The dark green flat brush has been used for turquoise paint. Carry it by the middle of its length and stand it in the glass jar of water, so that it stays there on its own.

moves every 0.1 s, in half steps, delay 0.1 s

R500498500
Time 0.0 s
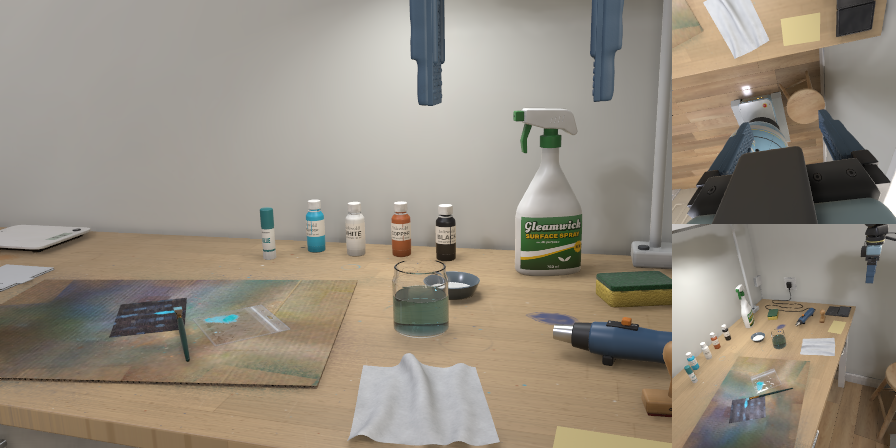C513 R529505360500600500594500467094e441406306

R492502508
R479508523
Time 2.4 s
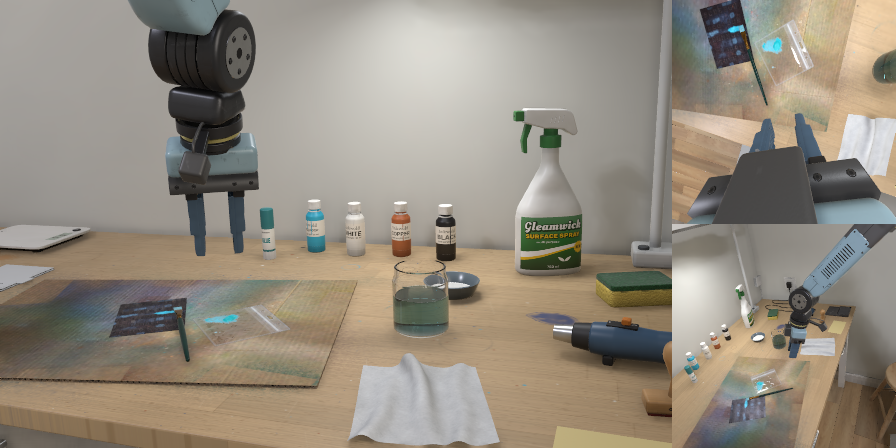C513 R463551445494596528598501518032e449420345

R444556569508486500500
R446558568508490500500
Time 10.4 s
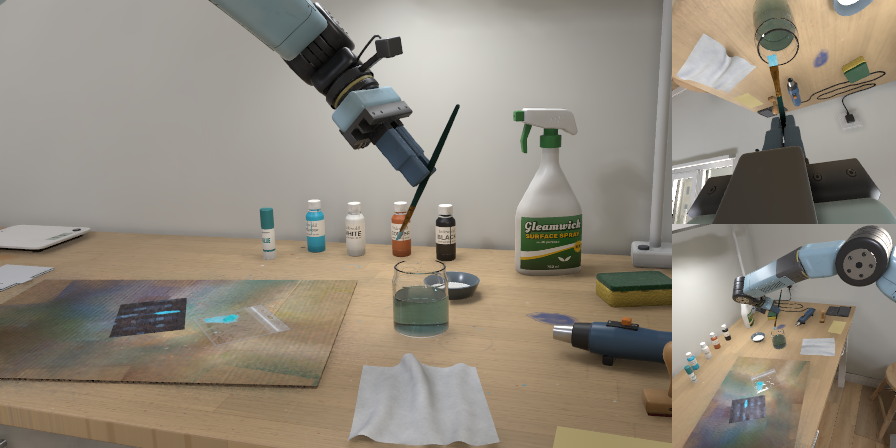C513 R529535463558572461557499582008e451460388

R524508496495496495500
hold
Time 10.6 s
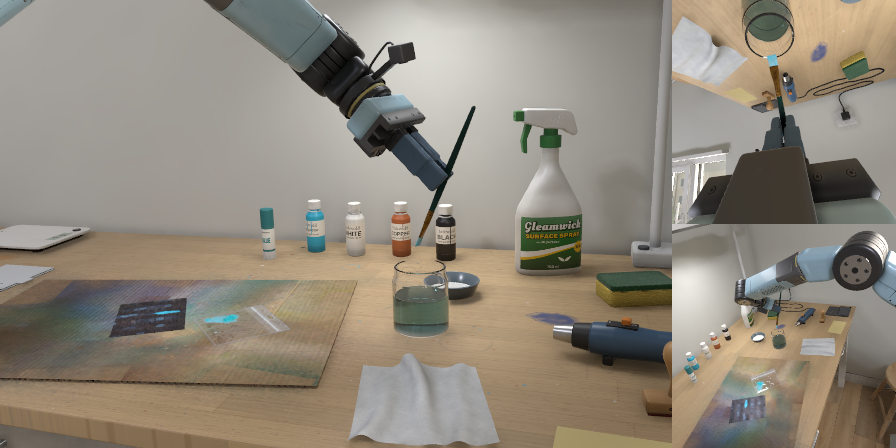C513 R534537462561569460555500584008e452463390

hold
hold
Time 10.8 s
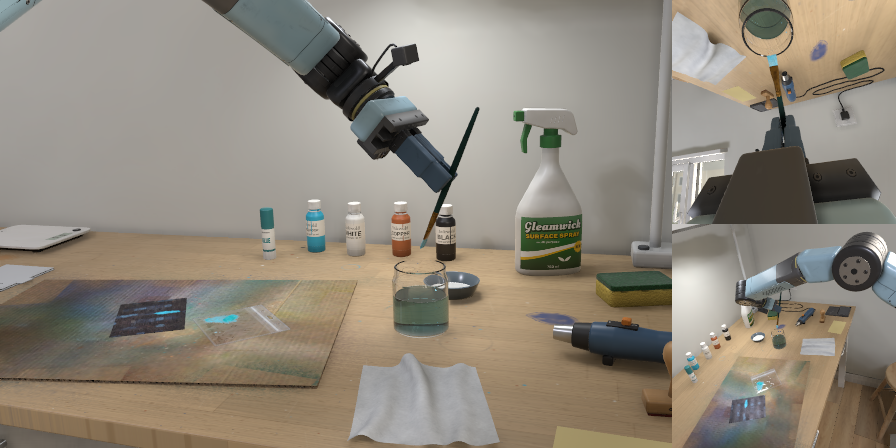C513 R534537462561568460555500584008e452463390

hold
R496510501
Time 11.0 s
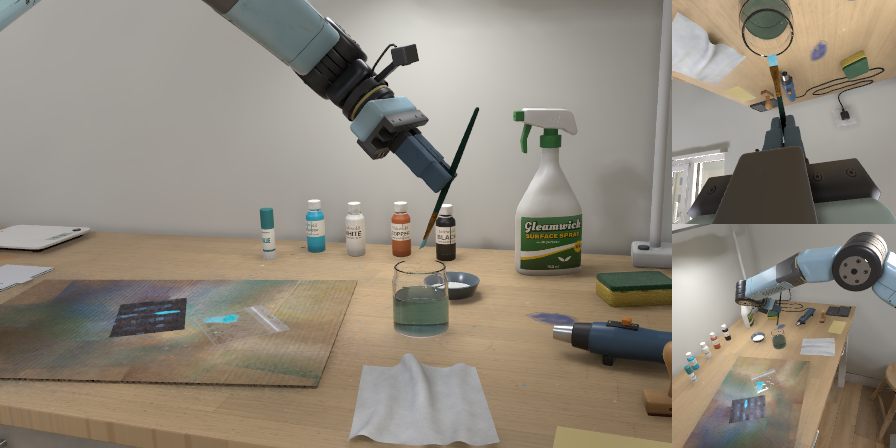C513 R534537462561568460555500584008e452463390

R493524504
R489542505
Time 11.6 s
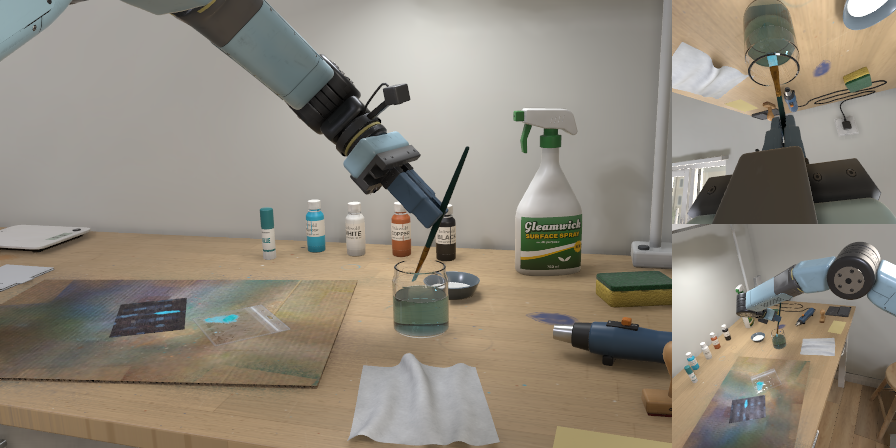C513 R531551464561568460555500584008e452469393

R487552505
R489542505
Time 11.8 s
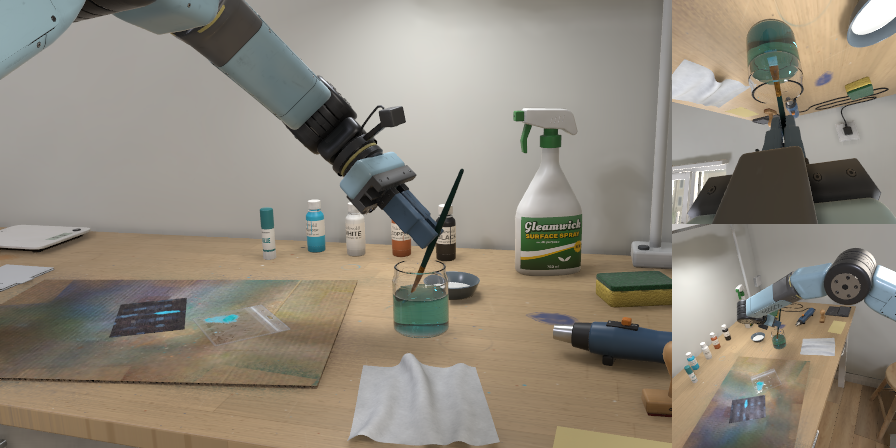C513 R530557465561568460555500584008e451472395

R493532504
R494520501
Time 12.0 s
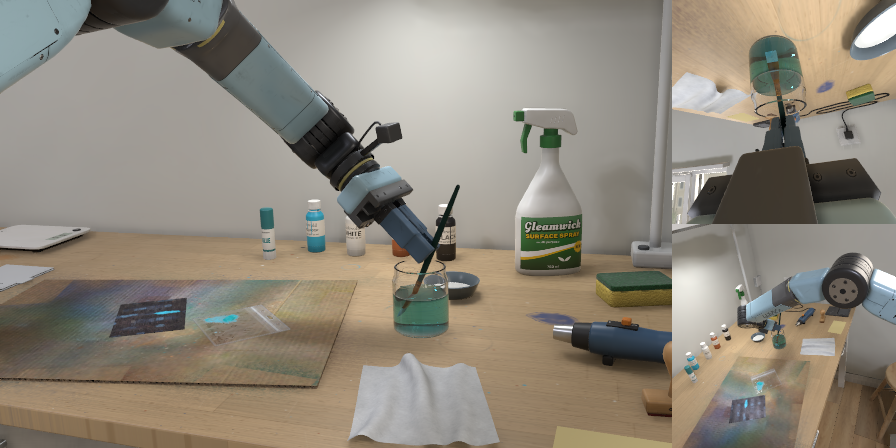C513 R529561466561568460555500584008e451475397

R496510501500502498500
R498502499
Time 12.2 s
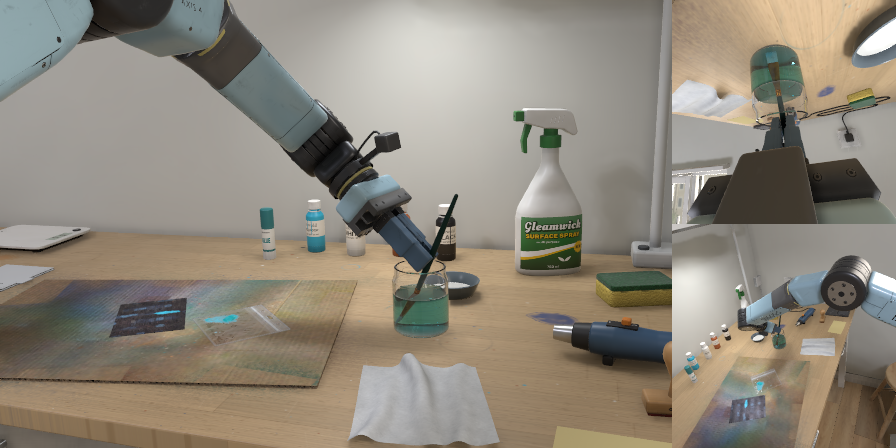C513 R528564466561568460555500584008e451476398

R500500498500500500500
hold
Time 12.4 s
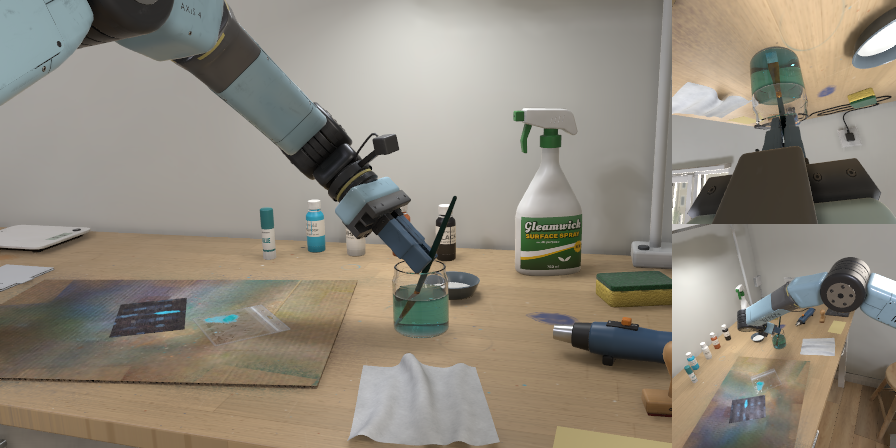C513 R528564466561568459556500583008e451477398

hold
R500496500500500500511
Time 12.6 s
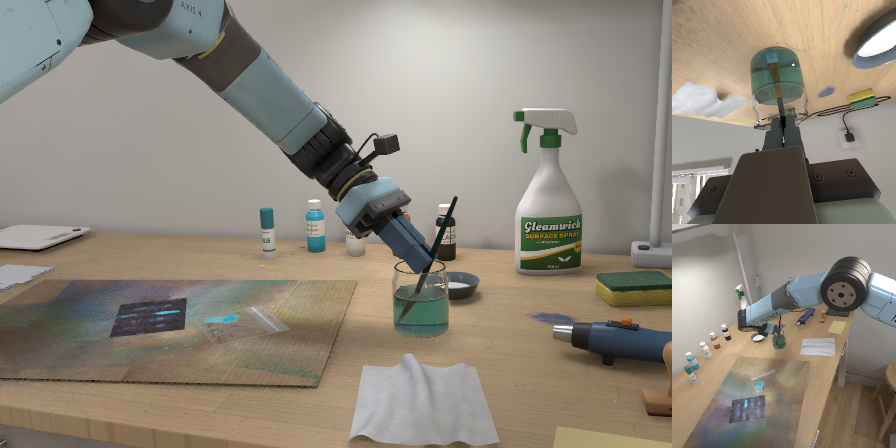C513 R528564466561568460555500583008e451477398

hold
hold
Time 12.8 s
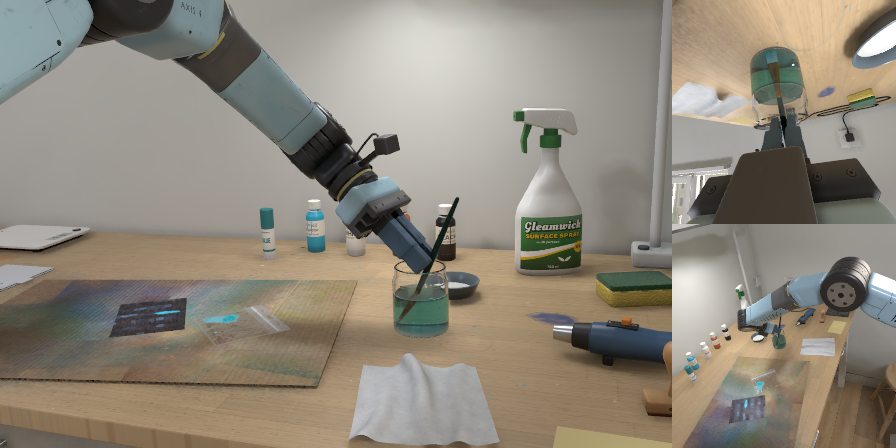C513 R528564466561568460555500583015e451477398

hold
R496486501
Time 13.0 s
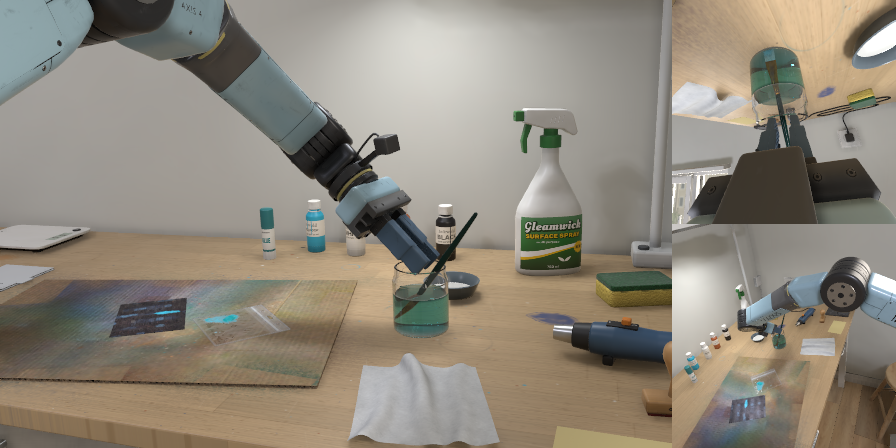C513 R528564466561568459555500583019e451477398

R489470505
R481448508502500500513
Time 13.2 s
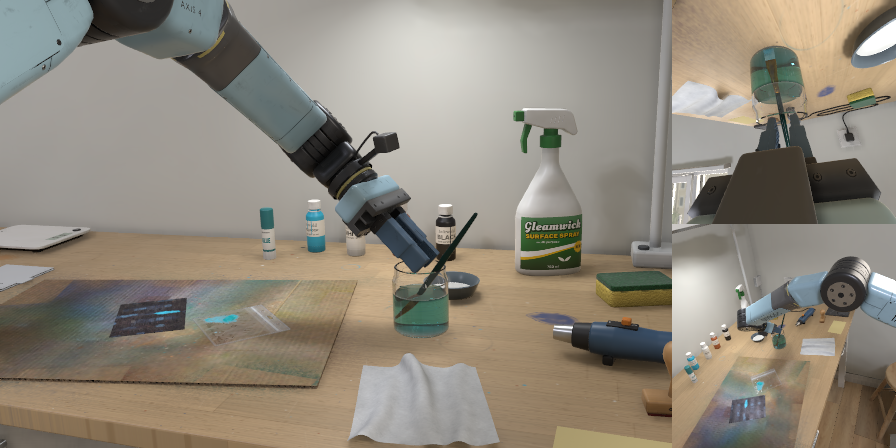C513 R527562466561568459555500583019e450476398

R477428514
R473412517500500500526
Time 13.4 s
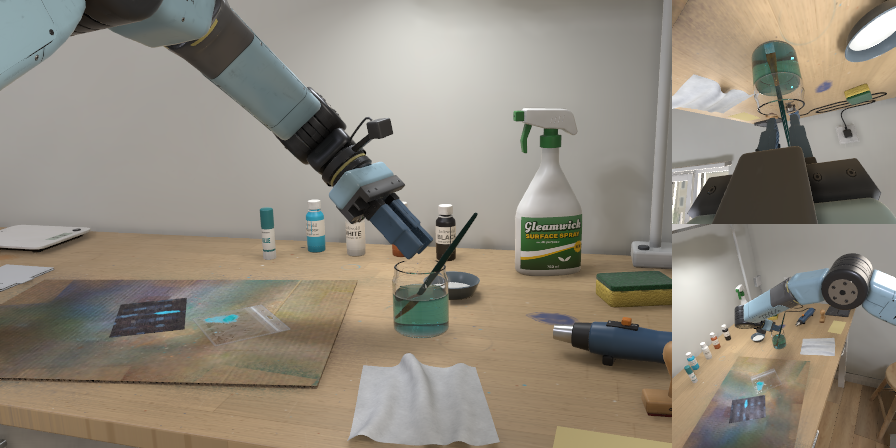C513 R526557468561568460555499583019e449475397

R471408517
R473408515500500500539
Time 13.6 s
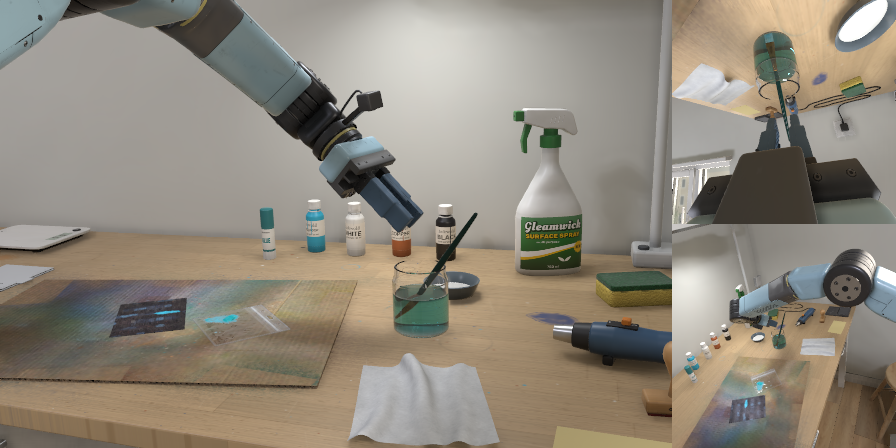C513 R523548470561568460555500583022e448472396

R473412515
R478424511500500500535
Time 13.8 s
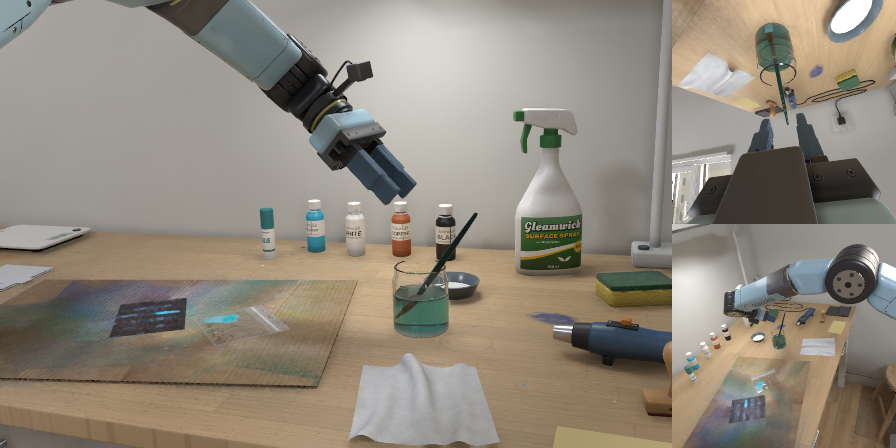C513 R520539471561568460555500583040e446469395

R483444508
R491466504
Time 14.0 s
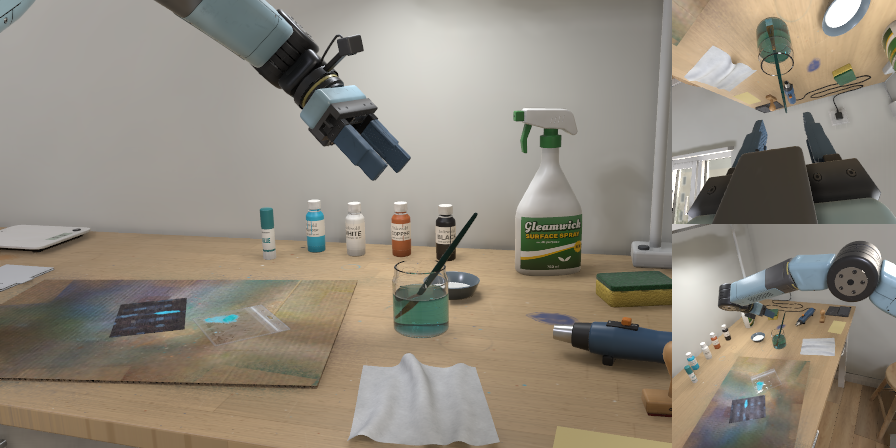C513 R518532473561568460555499584058e444467395

R496484501
hold
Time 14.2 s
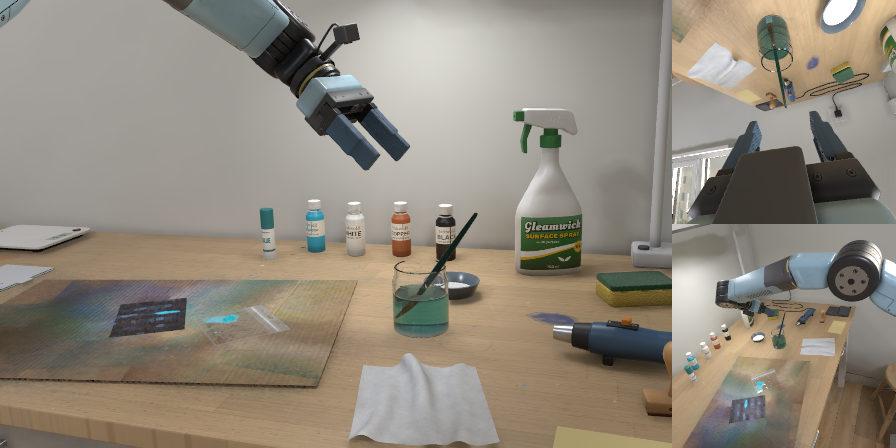C513 R517529473561568460555500584070e444466394

hold
hold
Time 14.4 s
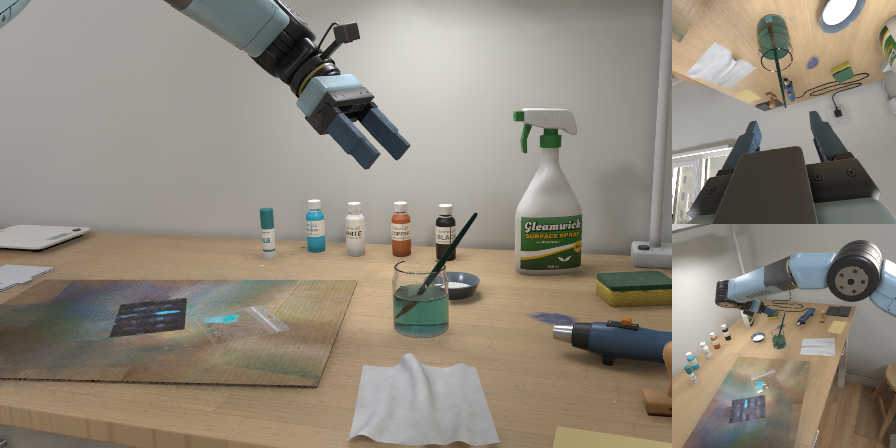C513 R517529473561568460555500583070e444466394

hold
hold
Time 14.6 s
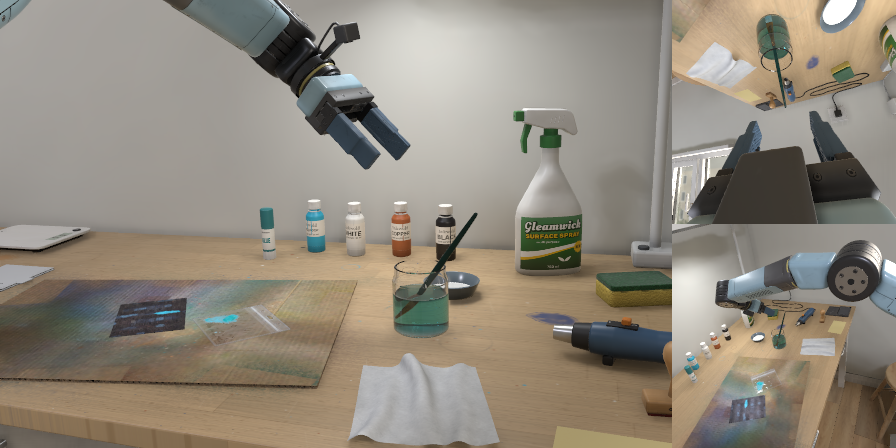C513 R517529473561568460555500583070e444466394

hold
hold
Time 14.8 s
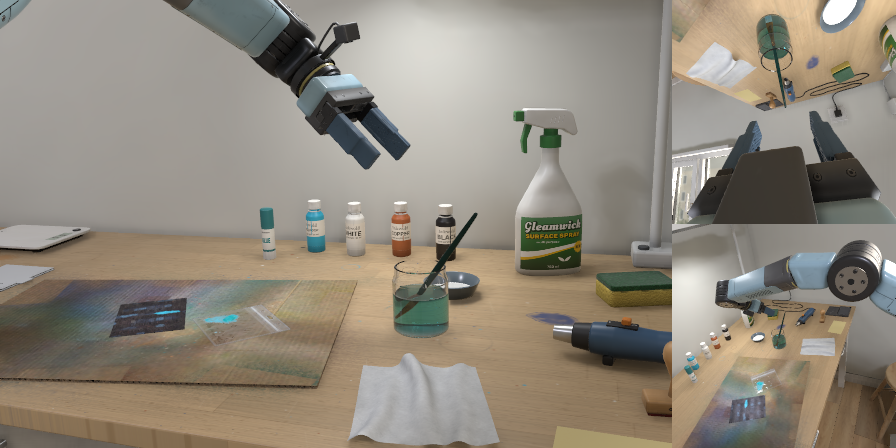C513 R517529473561568460555500583070e444466394

hold
hold
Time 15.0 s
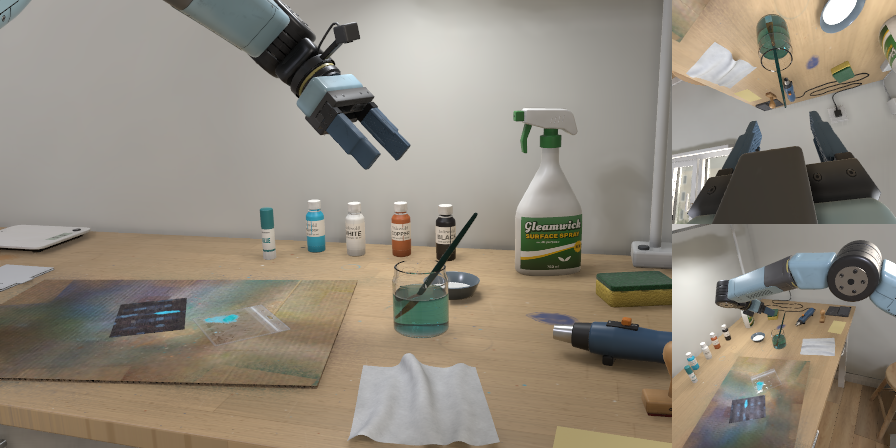C513 R517529473561568460555500583070e444466394

hold
hold
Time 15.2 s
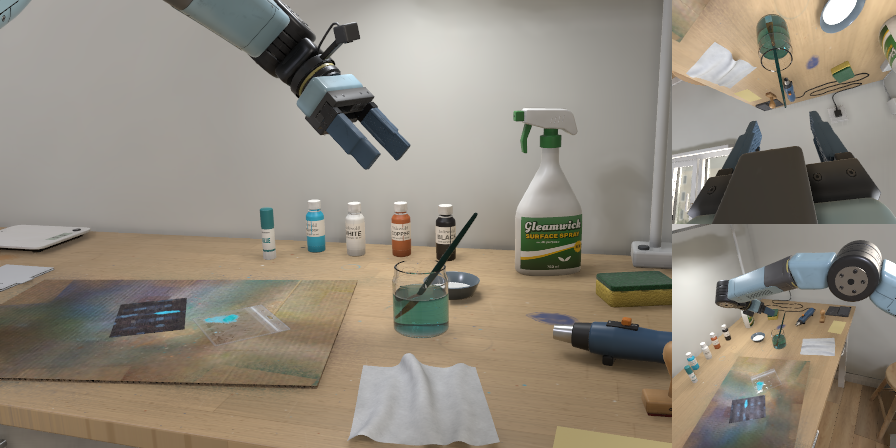C513 R517529473561568460555500583070e444466394

hold
hold
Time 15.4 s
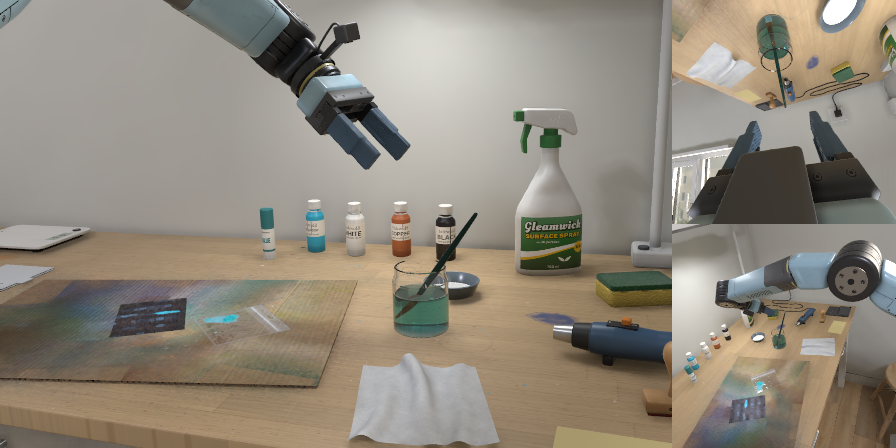C513 R517529473561568460555500583070e444466394

hold
hold
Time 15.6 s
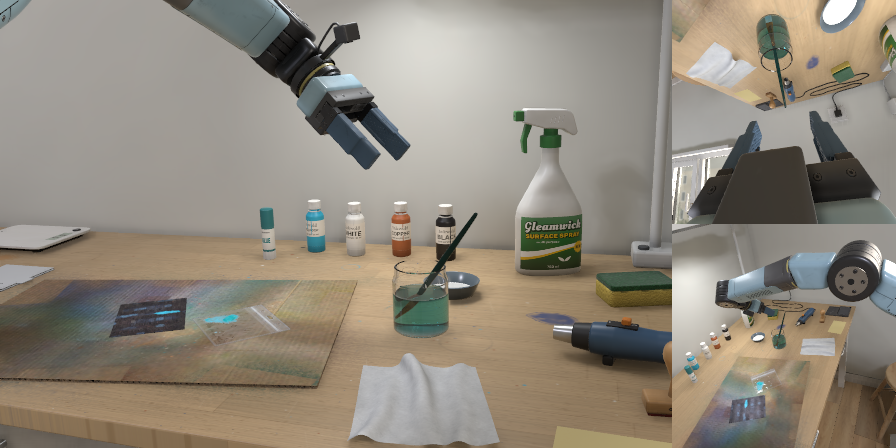C513 R517529473561568460555500583070e444466394

done
